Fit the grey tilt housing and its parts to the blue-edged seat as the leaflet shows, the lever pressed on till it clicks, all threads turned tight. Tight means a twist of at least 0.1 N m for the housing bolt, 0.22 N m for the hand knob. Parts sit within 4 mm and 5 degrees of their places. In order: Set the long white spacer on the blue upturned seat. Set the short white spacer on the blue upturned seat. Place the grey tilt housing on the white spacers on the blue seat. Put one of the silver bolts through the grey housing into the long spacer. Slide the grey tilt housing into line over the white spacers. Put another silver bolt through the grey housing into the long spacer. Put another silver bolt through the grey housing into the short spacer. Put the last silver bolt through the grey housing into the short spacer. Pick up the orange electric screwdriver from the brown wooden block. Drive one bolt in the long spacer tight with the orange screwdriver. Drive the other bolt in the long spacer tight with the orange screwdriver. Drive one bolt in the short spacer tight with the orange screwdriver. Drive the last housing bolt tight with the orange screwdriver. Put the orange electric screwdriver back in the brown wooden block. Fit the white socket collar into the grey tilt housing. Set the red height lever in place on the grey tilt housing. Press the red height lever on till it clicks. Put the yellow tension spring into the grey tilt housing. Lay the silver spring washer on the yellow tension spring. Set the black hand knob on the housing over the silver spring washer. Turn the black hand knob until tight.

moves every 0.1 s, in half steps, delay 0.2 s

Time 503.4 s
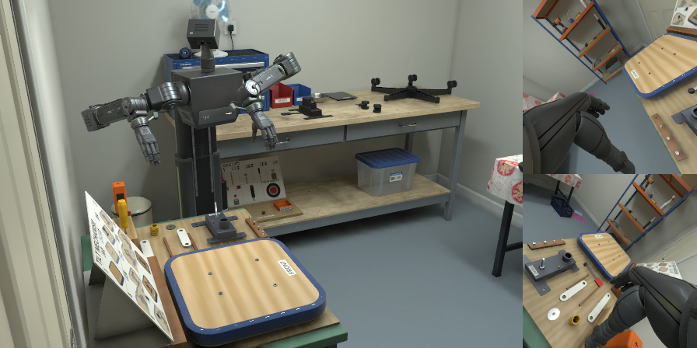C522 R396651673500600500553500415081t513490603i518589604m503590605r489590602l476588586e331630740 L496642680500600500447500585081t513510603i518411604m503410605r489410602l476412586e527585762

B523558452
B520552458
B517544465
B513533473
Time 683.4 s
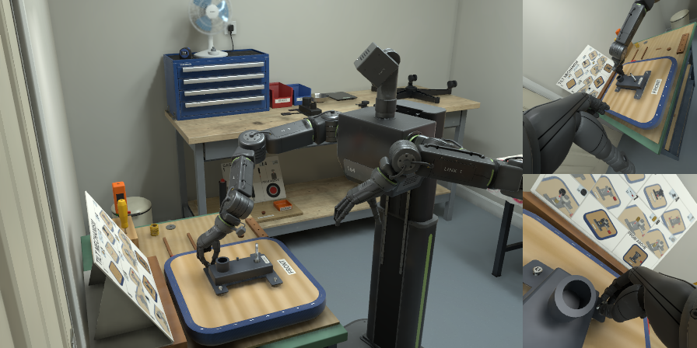C522 R454701570500600500402500480004t513530605i520547606m505545606r491534551l482534546e487634647 L554644526500600500599500485081t513510603i518411604m503410605r489410602l476412586e650614516

hold
hold
hold
hold
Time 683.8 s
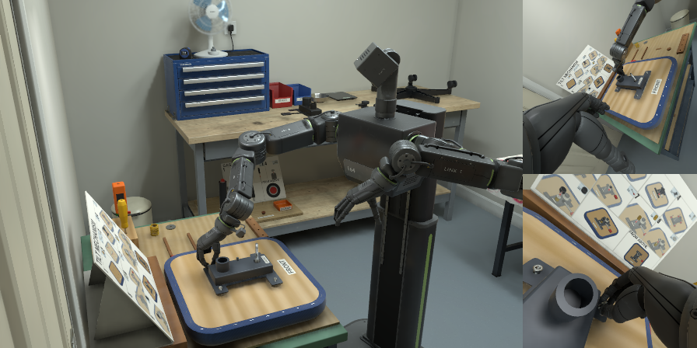C522 R454702570500600500402500480004t512530605i519547606m506546606r491534551l482534546e487635647 L554644526500600500599500485081t513510603i518411604m503410605r489410602l476412586e650614516

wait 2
Rt500503499i500498499m500499499
Rt501500500i500499500m500499500
Rt500499500i500501500m500501500
Rt500498500i500502500m500502500
Rt500498500i500503500m500503500
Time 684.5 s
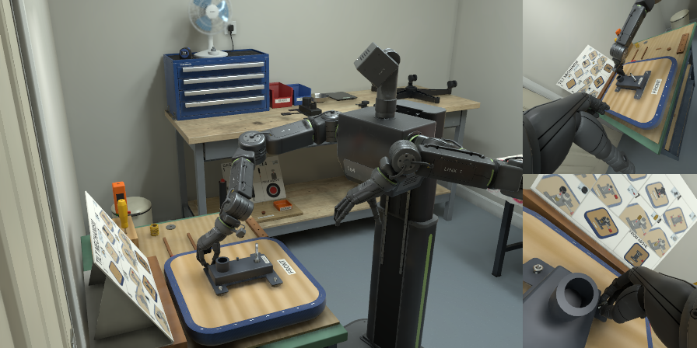C522 R454702570500600500402500480005t513529605i520547606m506546606r491534551l482534546e487635647 L554644526500600500599500485081t513510603i518411604m503410605r489410602l476412586e650614516

Rt500497500i500503500m500503500
Rt500494500i500508500m500509500r500500502l500500501
Rt500495499i500506499m500507499l500499502
Rt500497499l500499502
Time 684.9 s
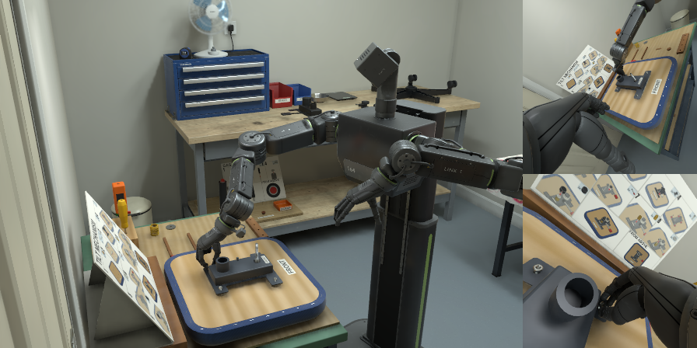C522 R454702570500600500402500480011t512526605i520550606m506549606r491534551l482534546e487635647 L554644526500600500599500485081t513510603i518411604m503410605r489410602l476412586e650614516

Ri500501500r500500502l501499502
Rl501499502
Rr500500502l500500501
Rl500500501
hold
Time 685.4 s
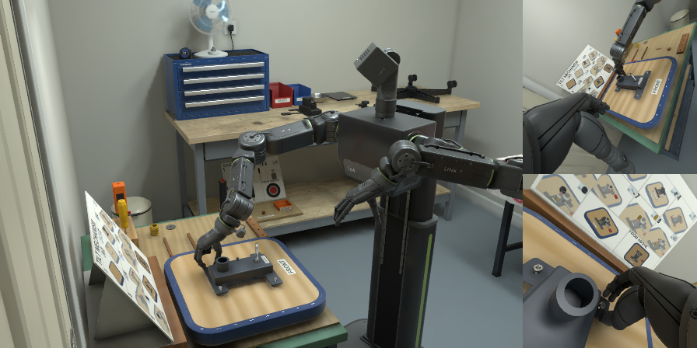C522 R454702570500600500402500480021t512523604i520555605m506556605r491534555l482533550e487635647 L554644526500600500599500485081t513510603i518411604m503410605r489410602l476412586e650614516

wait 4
R501492504
R501486504
R500476502
R500472502
R500470502
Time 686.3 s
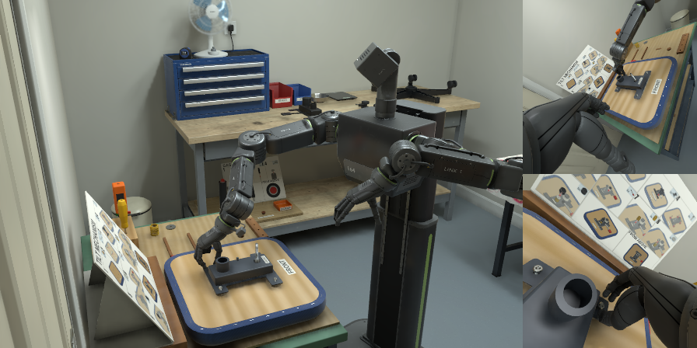C522 R454700570500600500402500480021t512523604i520555605m506556605r491534555l482533550e487634647 L554644526500600500599500485081t513510603i518411604m503410605r489410602l476412586e650614516

R500474502
hold
hold
hold
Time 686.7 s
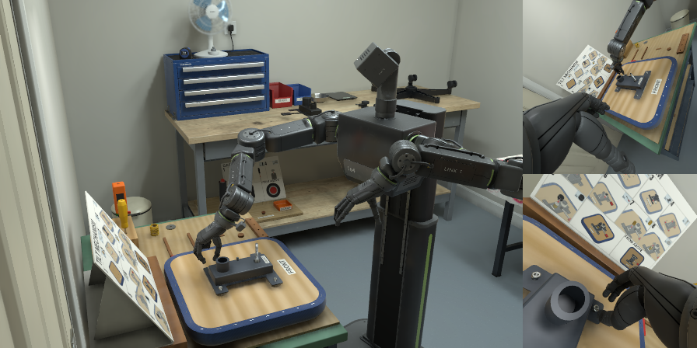C522 R454696569500600500402500480021t512523604i520555605m506556605r491534555l482533550e486632648 L554644526500600500599500485081t513510603i518411604m503410605r489410602l476412586e650614516

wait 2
Rt500497501i500505501m500502500r500499501
Rt500487502i500516502m499510502r500497510l501499504
Rt500475501i499525501m499522502r499510534l501500521
Rt500471499i498527498m498527501r498533545l498520539
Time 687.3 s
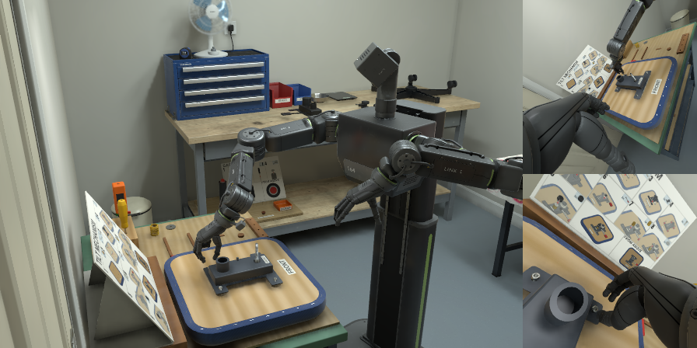C522 R454696569500600500402500480028t512519605i520561607m506558606r492533557l482533550e486632648 L554644526500600500599500485081t513510603i518411604m503410605r489410602l476412586e650614516

Rt500478497i498519497m498524498r498555536l493549534
Rr499544516l493551517
Rr500527502l496534500
Rr500512498l500514495
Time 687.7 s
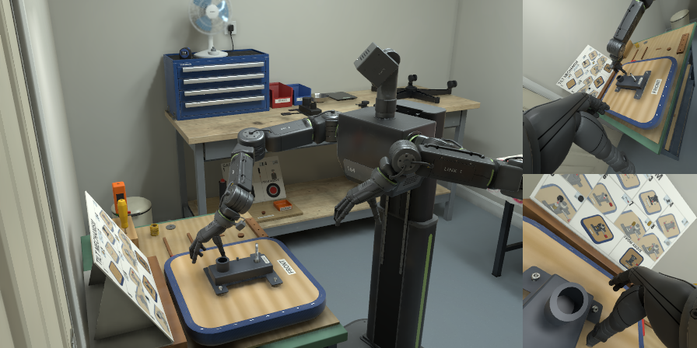C522 R454696569500600500402500480081t512491604i518588605m503587606r489578604l477571592e486632648 L554644526500600500599500485081t513510603i518411604m503410605r489410602l476412586e650614516

R501498506t500506501i500497501m500497500r500501499l501498501
R498494517500502500500t500509501i500492501m500491500r500492499
R492490533i500488501m500488500r500489499
R482484560500504500500t500506500i500496500m500495500r500496500l500498501e485484547
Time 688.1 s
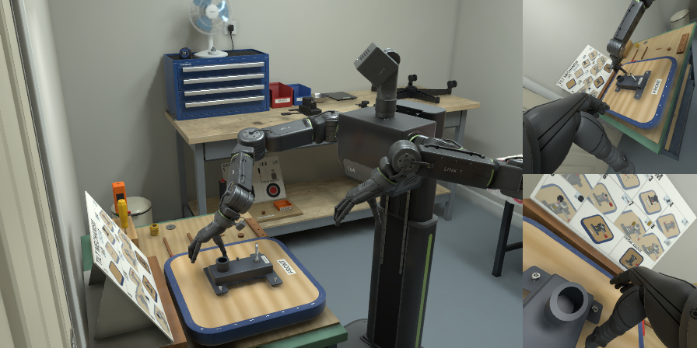C522 R454696570500600500402500480079t512495604i518585605m503586605r490584603l477580589e486632649 L554644526500600500599500485081t513510603i518411604m503410605r489410602l476412586e650614516

R473478585500506500500t500504500i500497499m500495500r500497500e480478571
R466472607500508500500t500504501i499500500m500499500r500499500e479474593
R463470620500508500500t500506501i500497500m500497500e483478607
R461468620500508500500t500502500i500499500m500499500e489480606
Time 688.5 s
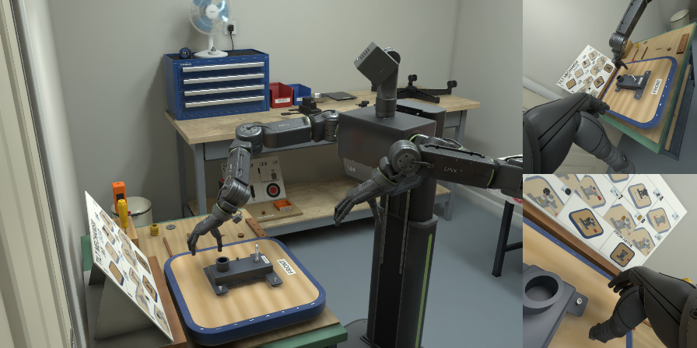C522 R450693581500600500401500483065t512501604i518578605m503578605r490578602l477578590e483629659 L554644526500600500599500485081t513510603i518411604m503410605r489410602l476412586e650614516

R464472614t500499500i500499500l500499500e494484596
R471476591502506500500e500488576
R479484567l500499501e501488553
R489490540e503494530
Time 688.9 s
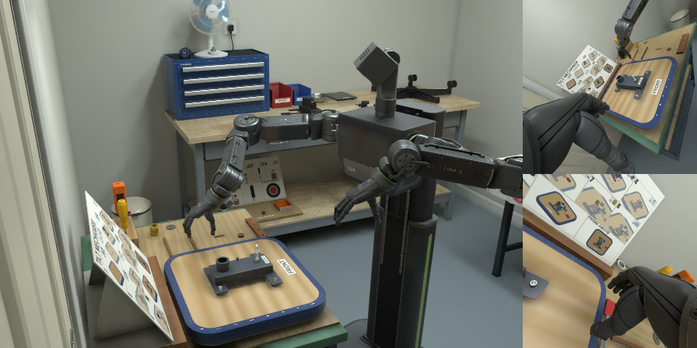C522 R444688600499600500401499487062t512502605i517577605m503577605r490577602l477577590e482626676 L554644526500600500599500485081t513510603i518411604m503410605r489410602l476412586e650614516

hold
Rl500501500
hold
hold
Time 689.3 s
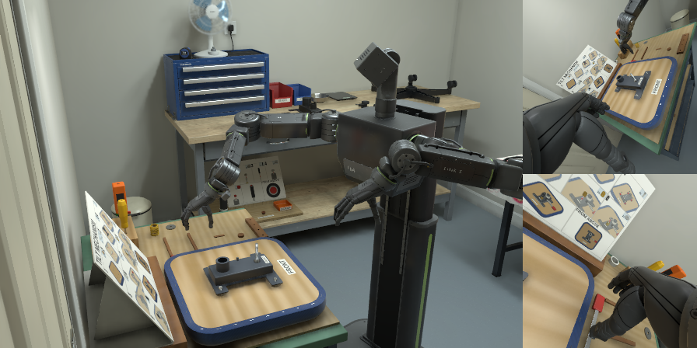C522 R443687605500600501401500488063t512502605i517577605m503577605r490577602l477578591e483625680 L554644526500600500599500485081t513510603i518411604m503410605r489410602l476412586e650614516

B499498503
B497490513
B495480528
B493469543
B491460555
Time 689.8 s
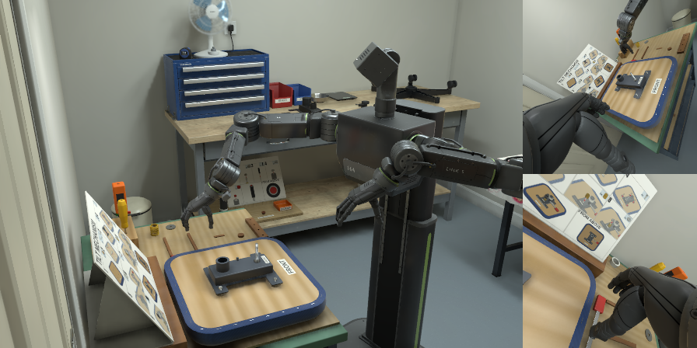C522 R443687601499600501401500484063t512502605i517577605m503577605r490577602l477578591e480625679 L558644527500600500599500489081t513510603i518411604m503410605r489410602l476412586e653614522

B490452565
B489448573
B489445577
B489445577
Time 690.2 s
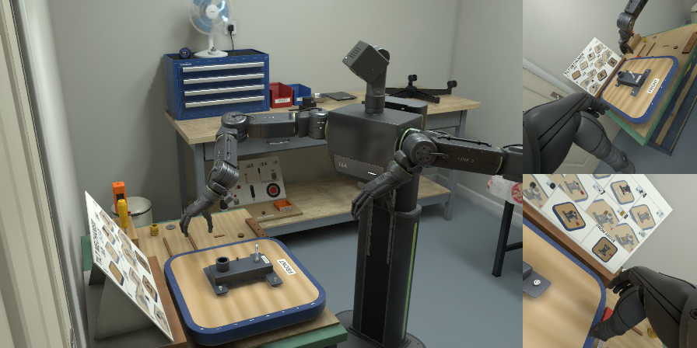C522 R444687591499600501406500467063t512502605i517577605m503577605r490577602l477578591e466625674 L570643539500600500600500506081t513510603i518411604m503410605r489410602l476412586e665614549

B489447573
B490452567
B491458559
B492466548
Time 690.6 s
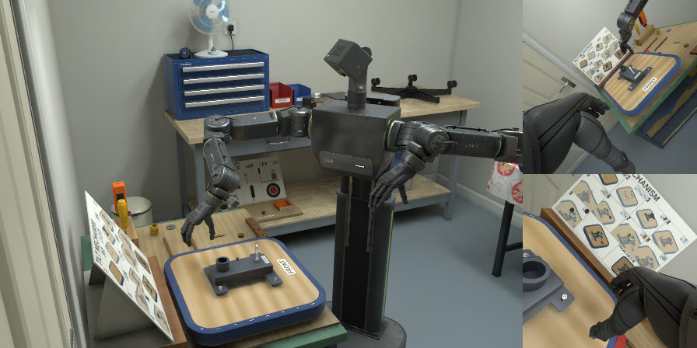C522 R447687579499600501415500448063t512502605i517577605m503577605r490577602l477578591e453625663 L582644554500600500596500527081t513510603i518411604m503410605r489410602l476412586e673614584

B494476534
B497487518
hold
hold
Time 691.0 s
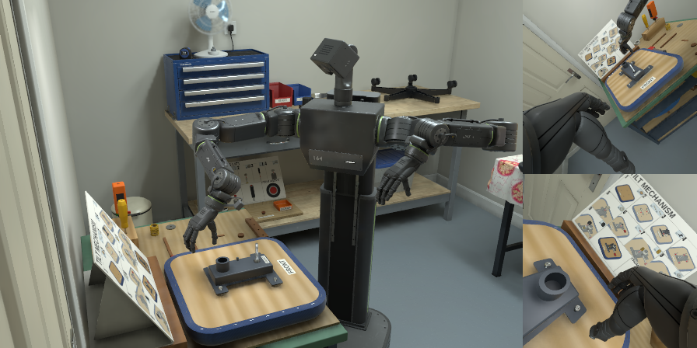C522 R450687573499600501421500439063t512502605i517577605m503577605r490577602l477578591e446625657 L586643562501600500593499538081t513510603i518411604m503410605r489410602l476412586e674614602

hold
hold
hold
hold
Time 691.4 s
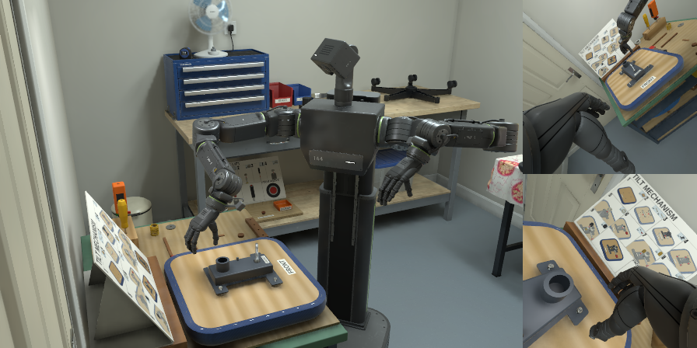C522 R451687572499600501421500439063t512502605i517577605m503577605r490577602l477578591e446625657 L587644561500600500593500537081t513510603i518411604m503410605r489410602l476412586e674614602

hold
hold
hold
hold
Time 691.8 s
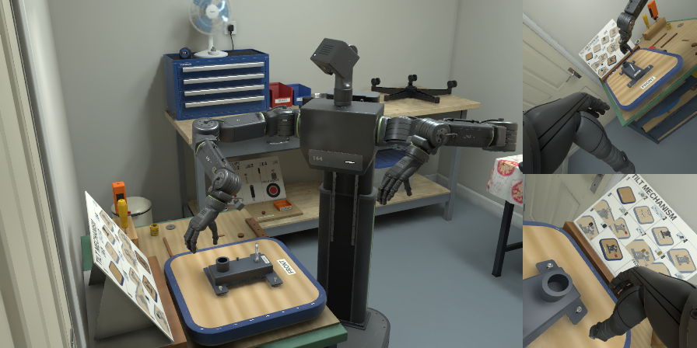C522 R451687572499600501421500439063t512502605i517577605m503577605r490577602l477578591e446625657 L587644561500600500593500537081t513510603i518411604m503410605r489410602l476412586e674614602

hold
R490494511
R477486522500502500500
R457476541500504500500
R436466561500506500500
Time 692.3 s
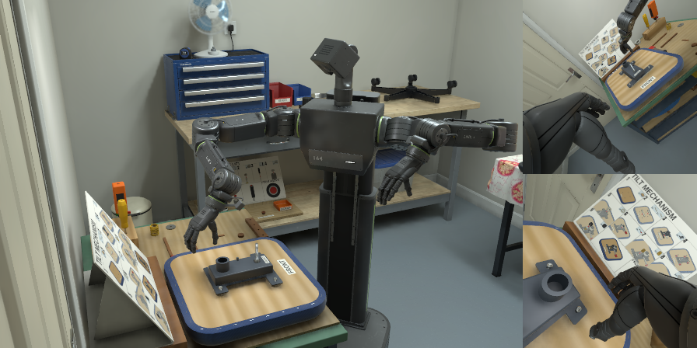C522 R449686573499600501421500439063t512502605i517577605m503577605r490577602l477578591e446625659 L587644561500600500593500537081t513510603i518411604m503410605r489410602l476412586e674614602

R422458577500506500500
R412452585500506500500
R406450589500506500500e478482598
R404450589500508500500
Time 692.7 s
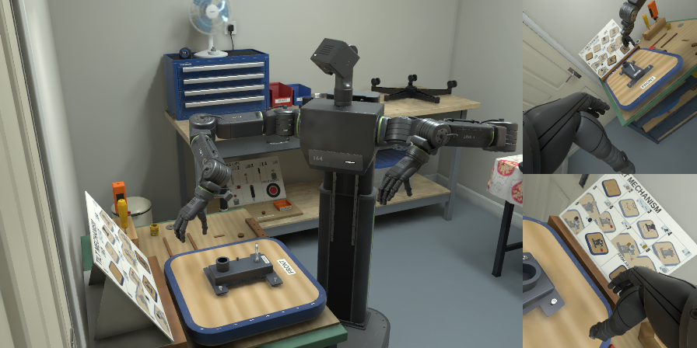C522 R438680584499600500419500442063t512502605i517577605m503577605r490577602l477578591e441623672 L587644562500600500593500537081t513510603i518411604m503410605r489410602l476412586e674614602

R404452589500508500500
R406452589500508500500
R404454589500508500500
R404454589500508500500
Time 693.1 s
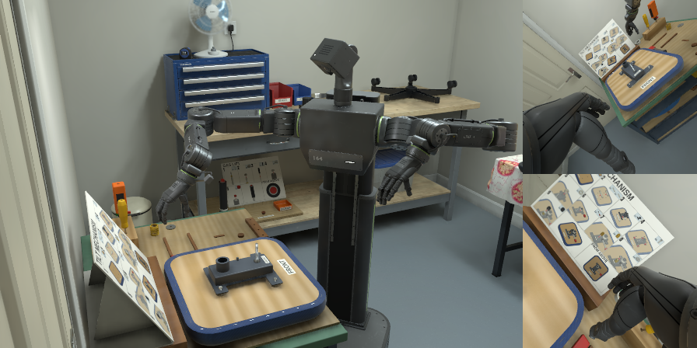C522 R423673598499600500416500445063t512502605i517577605m503577605r490577602l477578591e439621688 L587644562500600500593500537081t513510603i518411604m503410605r489410602l476412586e674614602

R402458589500508500500
R402462589502508501500
R400466590502510501500
R400472590500510502500
